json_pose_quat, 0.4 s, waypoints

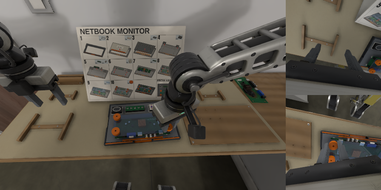R 301 -68 917, 0 0 -100, -49 87 0, 24. L 339 326 964, 0 0 -100, 15 -99 0, 70. Base. Head 4 47. Camera 119 5 1255, 68 4 -73, 7 -100 0
{"right": {"position": [0.301, -0.068, 0.917], "rotation": [0.001, 0.254, -0.967, 0.000], "gripper": 0.024}, "left": {"position": [0.339, 0.326, 0.964], "rotation": [0.001, -0.997, -0.074, 0.000], "gripper": 0.070}, "base": [0.000, 0.000, 0.000], "head": [0.066, 0.821]}

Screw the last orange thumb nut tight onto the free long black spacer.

{"right": {"position": [0.301, -0.068, 0.918], "rotation": [0.001, -0.195, -0.981, 0.000], "gripper": 0.000}, "left": {"position": [0.338, 0.326, 0.964]}}
